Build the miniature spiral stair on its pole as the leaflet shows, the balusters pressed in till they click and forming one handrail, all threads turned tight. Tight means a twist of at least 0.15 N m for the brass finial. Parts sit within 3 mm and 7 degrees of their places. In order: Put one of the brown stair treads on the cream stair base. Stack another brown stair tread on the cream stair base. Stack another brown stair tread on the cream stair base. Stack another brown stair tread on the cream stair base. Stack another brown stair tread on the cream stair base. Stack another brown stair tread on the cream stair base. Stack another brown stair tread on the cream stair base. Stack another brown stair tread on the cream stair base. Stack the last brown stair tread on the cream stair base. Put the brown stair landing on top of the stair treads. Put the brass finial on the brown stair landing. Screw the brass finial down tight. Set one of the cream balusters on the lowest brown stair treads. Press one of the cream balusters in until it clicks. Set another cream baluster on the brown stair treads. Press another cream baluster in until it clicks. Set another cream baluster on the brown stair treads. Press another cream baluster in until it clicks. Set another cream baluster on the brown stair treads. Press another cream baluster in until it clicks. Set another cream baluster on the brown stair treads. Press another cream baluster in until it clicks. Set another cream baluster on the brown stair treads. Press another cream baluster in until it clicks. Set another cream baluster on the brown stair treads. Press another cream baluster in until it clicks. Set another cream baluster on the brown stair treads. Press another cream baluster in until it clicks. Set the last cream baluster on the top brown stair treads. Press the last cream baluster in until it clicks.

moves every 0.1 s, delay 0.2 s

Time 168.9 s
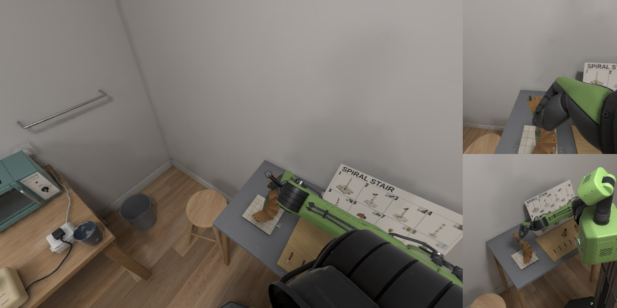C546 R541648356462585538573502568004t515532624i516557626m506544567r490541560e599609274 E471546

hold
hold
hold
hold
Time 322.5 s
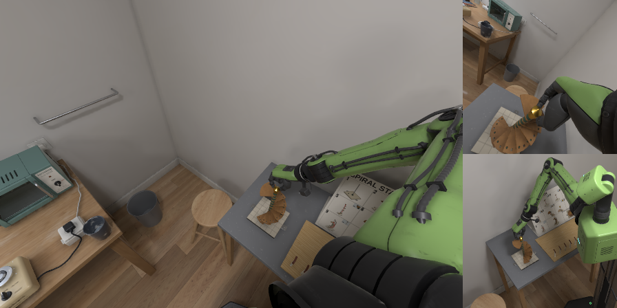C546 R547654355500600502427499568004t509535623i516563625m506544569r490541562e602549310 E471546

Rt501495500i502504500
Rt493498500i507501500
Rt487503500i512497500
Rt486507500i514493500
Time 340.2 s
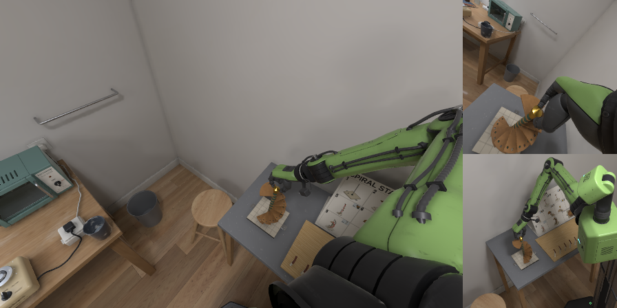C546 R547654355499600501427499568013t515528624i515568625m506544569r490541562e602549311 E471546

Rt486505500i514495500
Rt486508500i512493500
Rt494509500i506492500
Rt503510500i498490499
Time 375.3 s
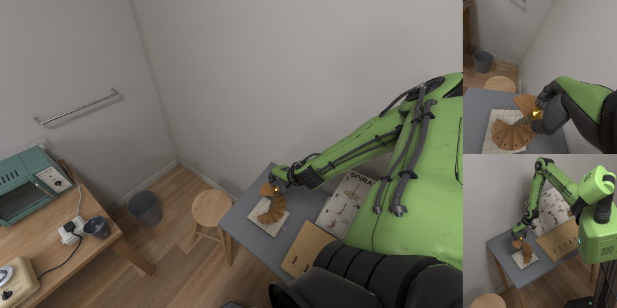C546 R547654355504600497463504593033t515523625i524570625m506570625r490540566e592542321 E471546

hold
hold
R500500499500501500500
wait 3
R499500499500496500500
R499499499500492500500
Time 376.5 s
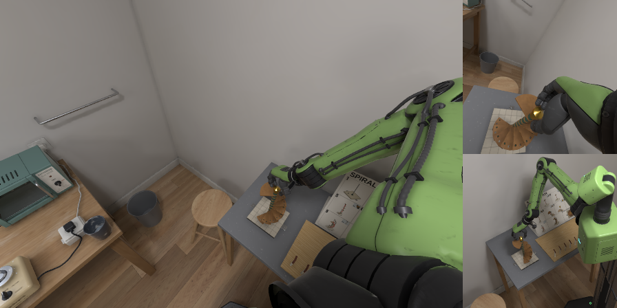C546 R546654355504600498449503586033t515523625i524570625m506570625r490540566e597545317 E471546

R500500500502482500500
R499500500501482500500
R500500501500484501500
R500499501499485501500
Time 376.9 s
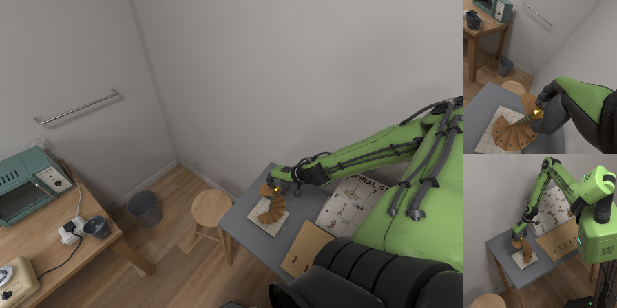C546 R546654355504600502430501571033t515523625i524570625m506570625r490540566e600548313 E471546

R500499500499489500500
R500500499499492499500
hold
hold
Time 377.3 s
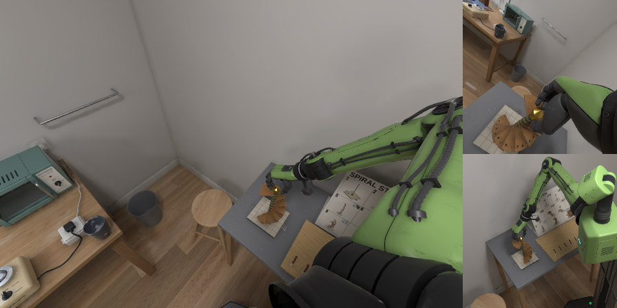C546 R546654355503600502418502557033t515523625i524570625m506570625r490540566e599546314 E471546

hold
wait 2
Rt500506500i500496500m500495500
hold
Ri500496500m500495500
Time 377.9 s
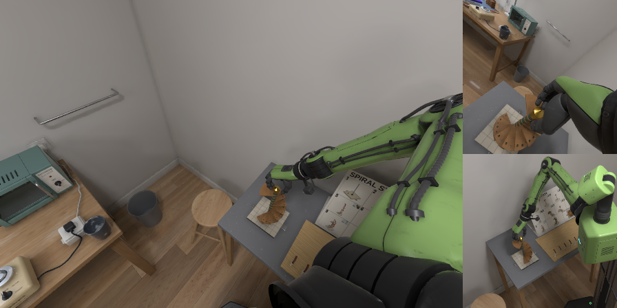C546 R547654355503600501416502555032t515523625i524570625m506570625r490540566e599546315 E471546

Rt500505500i500496500m500495500
Rt500504500i500496500m500495500
Rt500504500i500498500m501500500
Rt501507498i499497499m500496498
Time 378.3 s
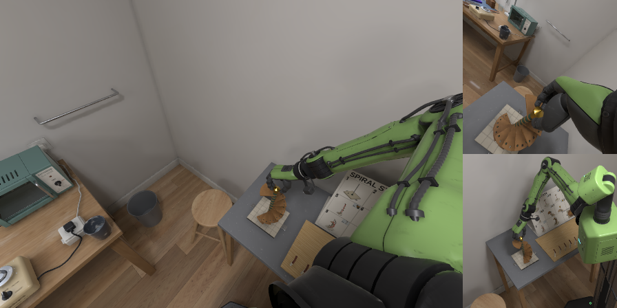C546 R547654355504600501416502555021t515529625i524566625m506565626r490540566e599546315 E471546

R500500500t502521492i498491497m500489495r500500498
Rt504533485i498484494m499483492r500500497
Rt504535483i498482493m499482491
Rt504535483i497481493m499481491r500500497
Rr500500497
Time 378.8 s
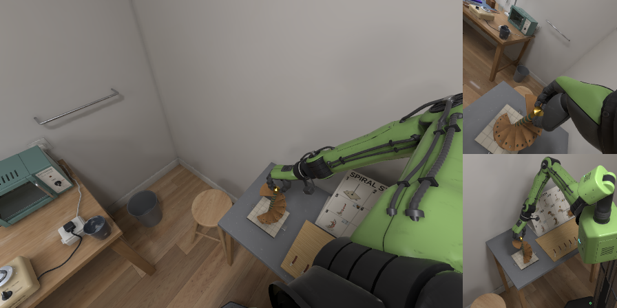C546 R547654355503600501416502555016t515532624i524564625m506563625r490540563e599546314 E471546

hold
Rr500500497
hold
Rr500501497
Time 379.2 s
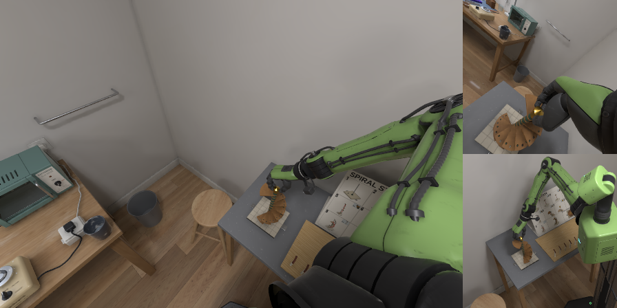C546 R547654355503600501416502555016t515533624i523564625m506563625r490540560e599546314 E471546

hold
R499499500500503500500
R499500500500506501500r500501499
R499500500501509500500
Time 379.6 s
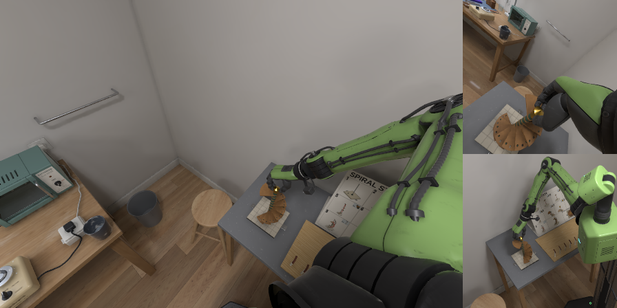C546 R547654355503600501417502556016t515532624i523564625m506563625r490541557e599546314 E471546

R499500501501511500500
R499500501501512500500r499501499
R500500501501513499500
R500499501500513499500t509535483i498484494
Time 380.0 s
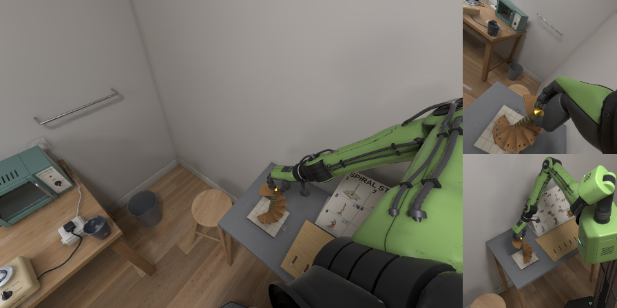C546 R546654355503600502426501567016t512532624i523563625m506563625r490542556e601548313 E471546

R500499501499513500500
R500499501498513500500
R500499501498513499500
R500499501499513499500t512535483
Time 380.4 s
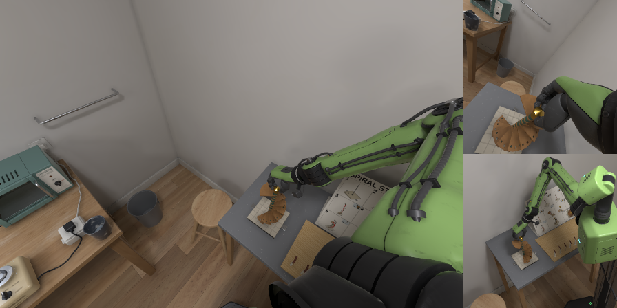C546 R546654354503600499442503581015t510533623i525562625m506563625r489543556e599547314 E471546

R500499501499513499500
R500499501499513499500
R500500501500512499500t514535483
R500500501500509499500
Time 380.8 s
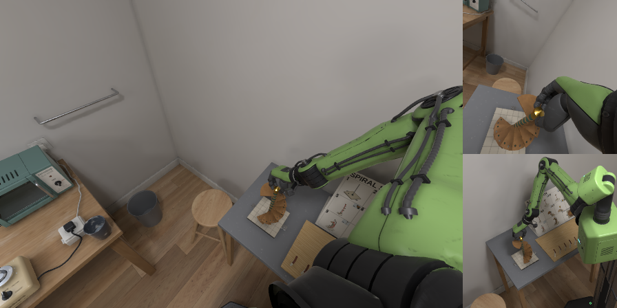C546 R546654354504600497455504589015t509533623i525561624m506564625r489543556e595544318 E471546

R500500501500506499500t515535482m499480490
R500500501500504499500
Rt516536482
R500500500500501500500
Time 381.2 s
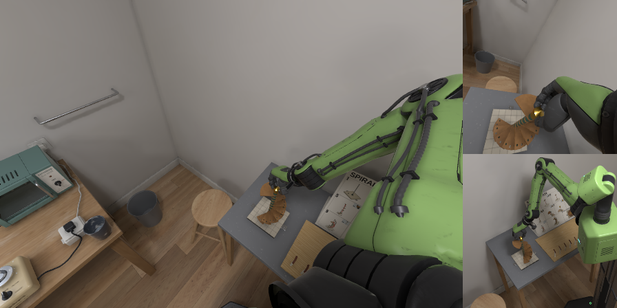C546 R546654355504600497463504593015t510532624i525562625m508563625r489543556e592543321 E471546

hold
Rt516536482i496484494
hold
hold
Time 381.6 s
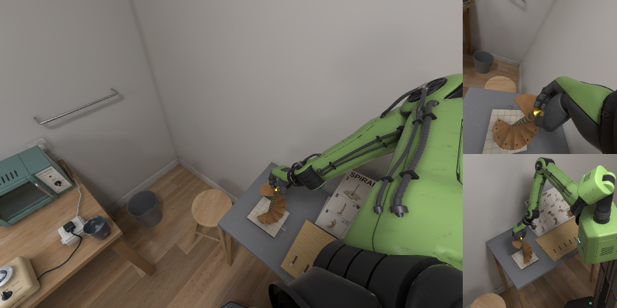C546 R547654355504600497463504593016t512532624i525562625m509563625r489543556e592543321 E471546

Rt517537481
hold
R498500499
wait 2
Rt510520493i498491497m498490496
Rt501500500i500499500m500499500
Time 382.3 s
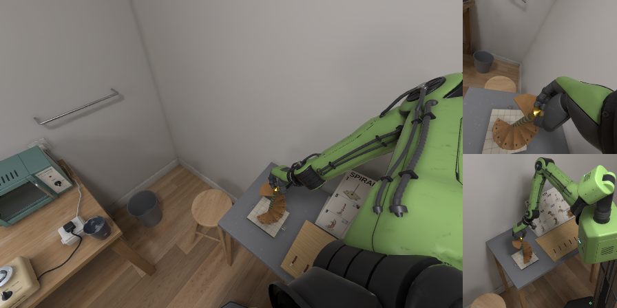C546 R546654355504600497463504593016t512532624i525562625m508563625r489543556e591543321 E471546

Rt500499500i500502500m500501500
Rt500498500i500503500m501503500
Rt501497500i500504500m501504500
Rt502492499i500508500m500507499r500499502
Rt503493500i499505501m499507500r501498506
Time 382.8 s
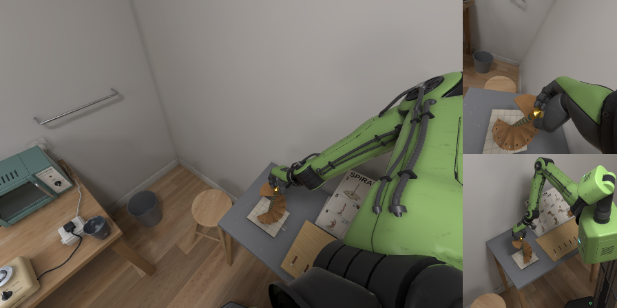C546 R546654355504600497464504593021t511529624i525565625m509565625r489543556e591542321 E471546

Rt502496500m498503500r501498508
Ri499500500r501498506
Rt501501500r500499504
Rm499499500r500500503
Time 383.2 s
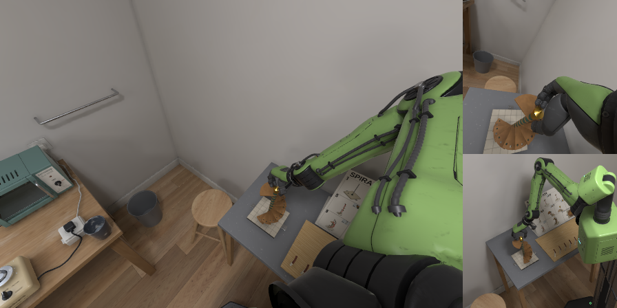C546 R546654355504600497464504593034t514522624i524571626m508572625r490541562e591542322 E471546

hold
hold
hold
R500500500500496500500
R500500500500492500500
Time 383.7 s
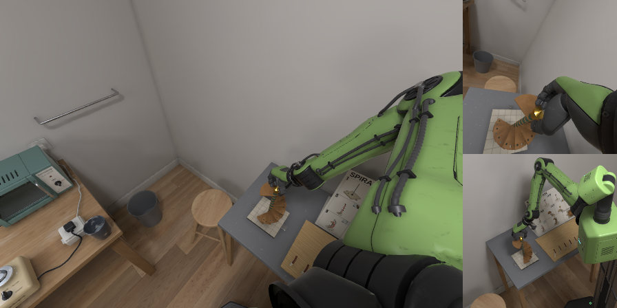C546 R546654355504600497464504593032t515523624i524570625m506570625r490540566e591542322 E471546

R501499500500488501500
R501500499501484501500
R501500499502482501500
R500500499502482500500
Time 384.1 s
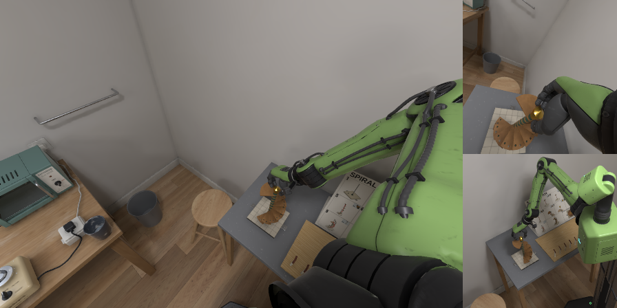C546 R546654355504600498449504586032t515523624i524570625m506570625r490540566e596545317 E471546

R499500500502482500500
R499500500501482501500
R500500501500484501500
R500500500499486500500
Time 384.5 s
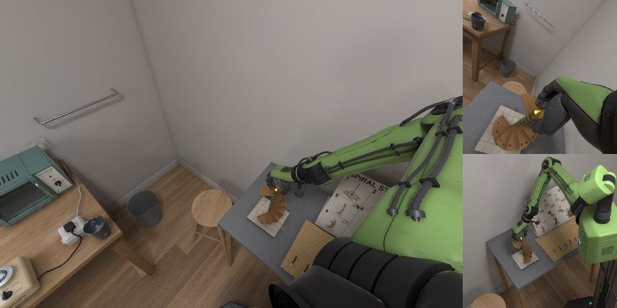C546 R546654355503600502426501567032t515523624i524570625m506570625r490540566e600547313 E471546

R500500500499489500500
R500499500500492500500
hold
hold
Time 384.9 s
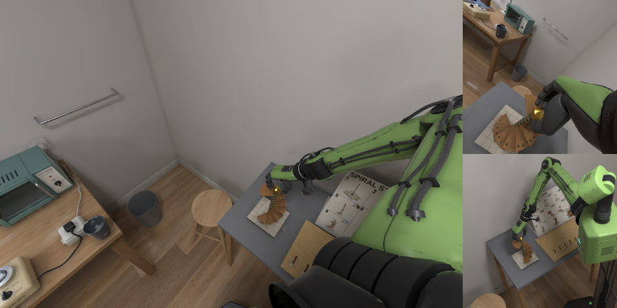C546 R547654355503600502417502556032t515523624i524570625m506570625r490540566e599547314 E471546

hold
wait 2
Rt500504500i500496500m500495500
hold
Ri500496500m500495500
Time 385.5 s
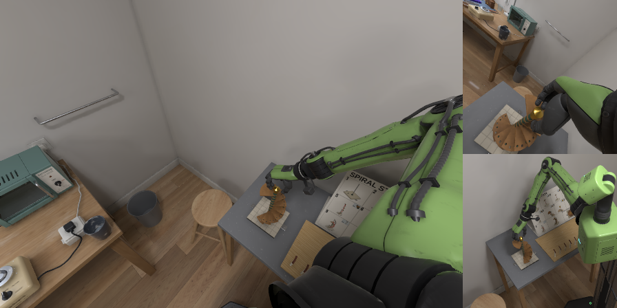C546 R547654355503600502417502555029t515525624i524568625m506568625r490540566e599547314 E471546

Rt500503500i500496500m500495500
Rt500503500i500496500m500495500
Ri500495500m500500499
Rt500503500i500501500m500501499
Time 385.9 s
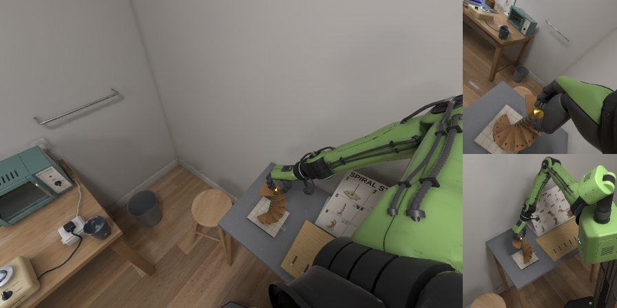C546 R547654355503600502417502555022t515528624i524565625m506564626r490540566e600547314 E471546

Rt501500500i499499500m500498499
Rt501513497i498493498m500491498r500500499
Rt503526490i498484495m499484494r500500497
Rt504535484i497480492m499480491
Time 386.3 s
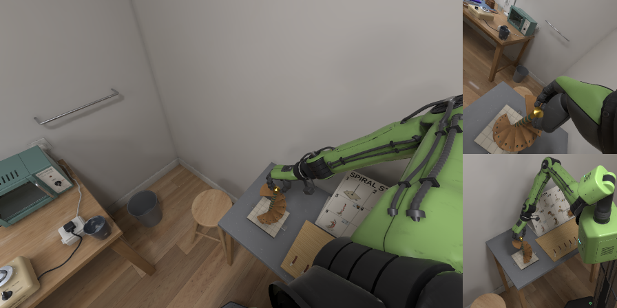C546 R546654355503600502417502555018t515530624i523564626m507564625r490540566e599547314 E471546

Rt503531486i498483493m499483492r500500497
Rt502524491i498487496m499486495r500500497
Rt502525490i498486495m499485494
R499500500500499499500t502524491i497487496m499486494r500500497
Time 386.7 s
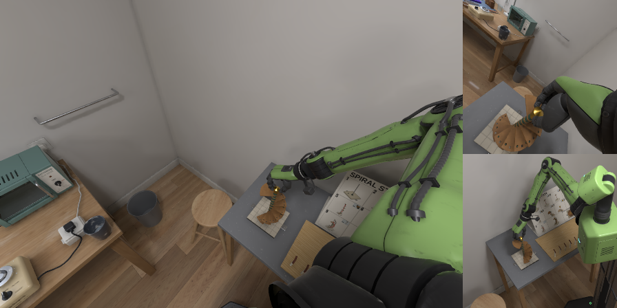C546 R547654355503600502417502555016t516532624i525563625m506563625r490540562e600547314 E471546

Rr500500497
hold
R500500499500502500500t502526490i497486495m500486494r500501497
R500500500500504501500t502524490i498487495m500487494
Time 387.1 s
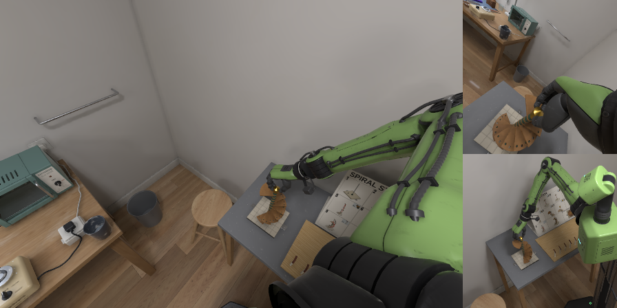C546 R546653355504600502416502555016t515531624i524563625m506562625r490541559e599546315 E471546

R500501500500507501500t502524491
R500501500501510500500r500501499
R500500499501512500500t503526490i497487496m499486494
R500500500500513500500t505530488i497486495m499484493r499502499
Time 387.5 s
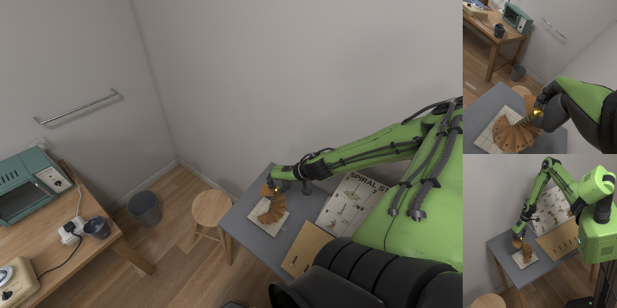C546 R546653355503600502422501562016t514531624i525562625m506562625r490542556e600547314 E471546

R500500500500513500500t506528488
R501500500499513499500t508529488m500483492
R501500501499513499500t509533485i496484494m500481491
R500500501498513500500t510534484i496483493m499480490
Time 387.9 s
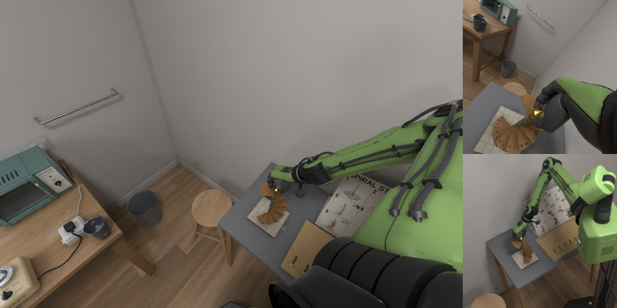C546 R546654354504600501436502577016t511532623i525561625m507563625r489544555e600547313 E471546

R500500500498513500500
R500500500499513499500t512535484
R500500500499512499500
R500500500500512499500
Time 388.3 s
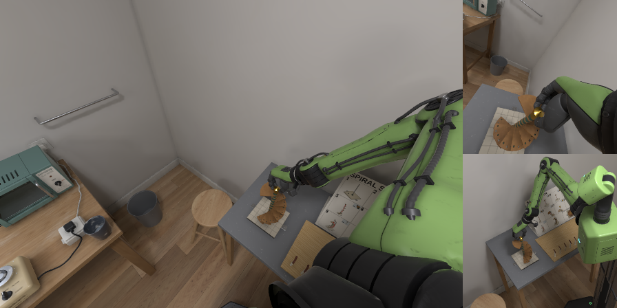C546 R546654354504600498450504586014t509532623i525561625m506562625r489544555e597545317 E471546

R500500500500510499500t515534484
R500500500500508499500
R500500500
R500500500500503499500t517534484i495483493m500480490
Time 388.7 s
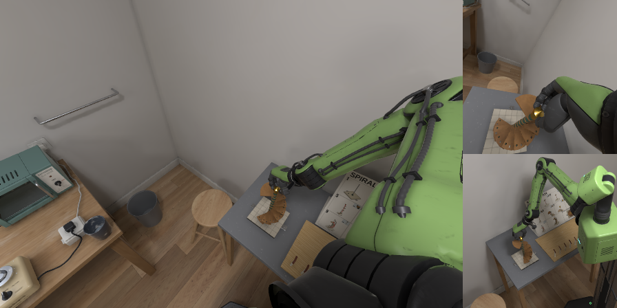C546 R546654354504600497462504592014t509532623i525561625m505562625r489544555e593543320 E471546

hold
R500500500500501500500
Rt516535483
hold
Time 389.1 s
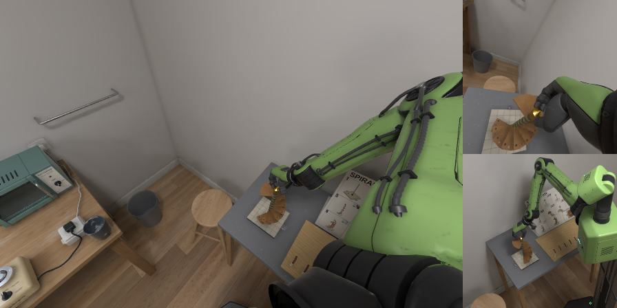C546 R546654355504600497464504593016t511531624i524562625m510562625r489544555e591542321 E471546

hold
Rt509519494i498490497m497489496
Rt500501500i501500500m500499500
Rt500499500i500502500m500501500
Rt500498500i500503500m501503500
Rt501497500i499504500m501504500
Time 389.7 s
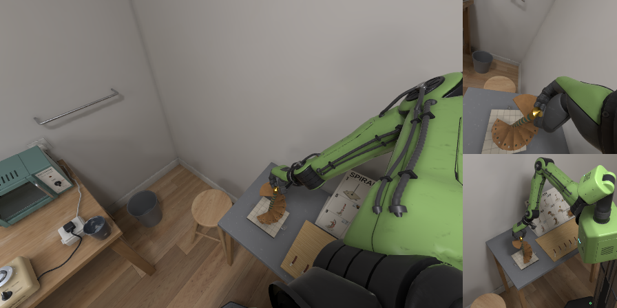C546 R546654355504600497464504593018t511530624i525563625m510563626r489544555e591542321 E471546

Rt502492500i499508500m500507500r500499502
Rt503494500i500505500m498507499r501497506
Rt503496500m498504499r501498507
Rt502500500m497501500r501498507
